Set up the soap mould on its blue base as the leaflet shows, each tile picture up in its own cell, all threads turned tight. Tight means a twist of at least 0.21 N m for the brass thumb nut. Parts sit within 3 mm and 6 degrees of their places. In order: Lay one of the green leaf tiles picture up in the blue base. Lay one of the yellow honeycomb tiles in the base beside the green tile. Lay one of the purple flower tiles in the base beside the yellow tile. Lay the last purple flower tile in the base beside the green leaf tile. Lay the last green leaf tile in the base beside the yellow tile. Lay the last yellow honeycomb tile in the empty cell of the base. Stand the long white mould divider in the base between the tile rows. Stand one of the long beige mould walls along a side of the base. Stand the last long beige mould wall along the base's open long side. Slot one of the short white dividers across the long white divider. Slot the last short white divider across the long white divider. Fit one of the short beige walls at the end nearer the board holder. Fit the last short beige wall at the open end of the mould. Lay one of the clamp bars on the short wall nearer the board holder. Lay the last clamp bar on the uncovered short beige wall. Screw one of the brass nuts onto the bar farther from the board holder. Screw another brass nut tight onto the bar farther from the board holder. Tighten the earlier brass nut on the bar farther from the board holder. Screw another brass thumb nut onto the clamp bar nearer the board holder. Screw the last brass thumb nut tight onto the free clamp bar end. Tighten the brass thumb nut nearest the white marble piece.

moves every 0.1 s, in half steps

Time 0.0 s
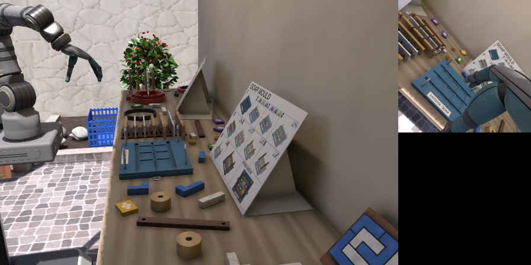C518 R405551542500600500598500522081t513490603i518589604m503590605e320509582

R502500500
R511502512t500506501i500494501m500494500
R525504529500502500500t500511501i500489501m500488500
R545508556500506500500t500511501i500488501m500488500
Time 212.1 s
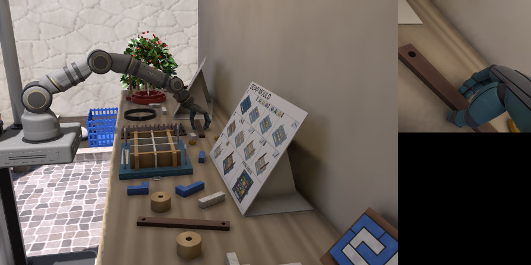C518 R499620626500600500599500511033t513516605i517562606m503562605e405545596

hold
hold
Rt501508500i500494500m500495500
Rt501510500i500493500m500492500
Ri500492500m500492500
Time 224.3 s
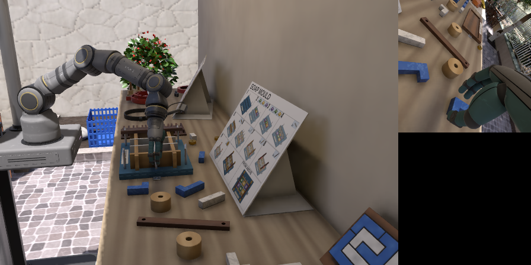C518 R471600488500600500489500401032t513517604i518562605m503562605e407539561

B510445502
B511438501
B511434502
B511433502
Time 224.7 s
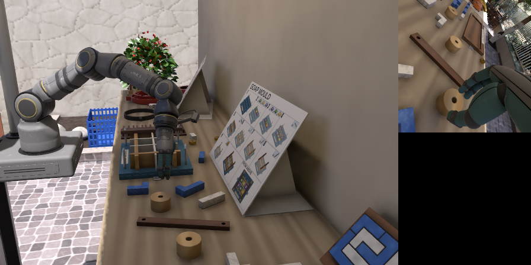C518 R480601465500600500489500401032t513517604i518562605m503562605e415539538

B511435502
B511441501
B509449501
B507459501
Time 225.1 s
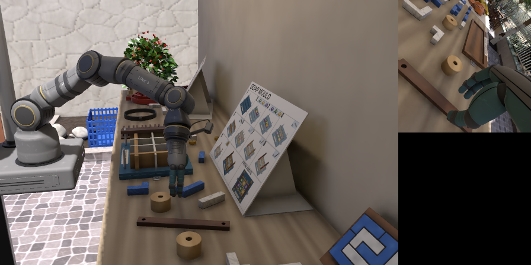C518 R488601443500600500490500401032t513517604i518562605m503562605e424539515

B505471501
B503485500
hold
hold
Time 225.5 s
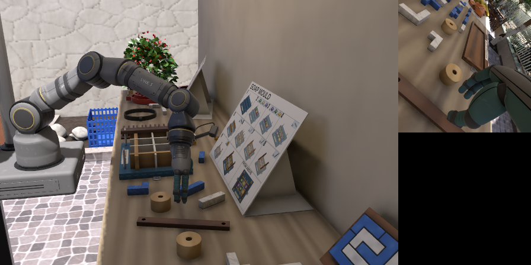C518 R490601438500600500490500401032t513517604i518562605m503562605e427539508

hold
hold
R500522500t500499500m500501500
R500544502
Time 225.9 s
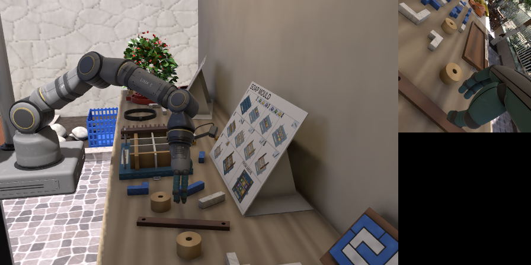C518 R490602438500600500490500401033t513517604i518562605m503562605e427540508

R500576502500498500500
R500590502
R500584500
R498566500
